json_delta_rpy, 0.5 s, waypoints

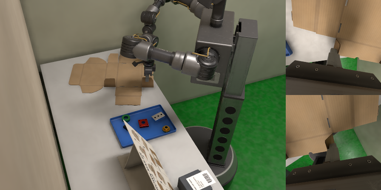R 465 -238 71, 5 3 -100, 22 -97 -2, 0. L 407 12 73, 5 0 -100, 22 -97 1, 0. Base. Camera 86 1541 1370, 16 -72 -68, -97 -23 1

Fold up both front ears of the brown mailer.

{"right": {"position": {"x": -13.1, "y": 48.9, "z": -27.7}, "rotation": {"roll": 21.3, "pitch": 4.8, "yaw": 2.0}}, "left": {"position": {"x": 9.4, "y": -47.9, "z": -30.1}, "rotation": {"roll": -20.8, "pitch": -5.2, "yaw": -0.1}}, "base": {"forward": -0.1, "left": 0.0, "turn_left": 0.0}}
